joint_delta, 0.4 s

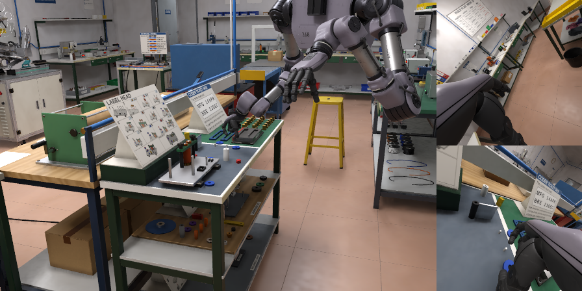R joints -42 17 108 -24 -77 119, 139 -461 870, 6 -2 -100, -16 -99 1, 33, tips 16 13 113, 24 77 111, 5 44 75, -11 40 66, -27 38 59. L joints 14 27 138 -160 104 -171, 438 231 1196, 13 16 -98, -99 11 -12, 96, tips 15 12 123, 26 -105 124, 5 -106 125, -16 -106 122, -40 -102 103. Torso joints 627. Base. Camera 1345 1000 1424, -58 -76 -30, -79 62 -2

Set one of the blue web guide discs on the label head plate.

R450502428473621558499t500502496i500502500m500500499r500499500l500499500 L500500500499500499500 B500500500
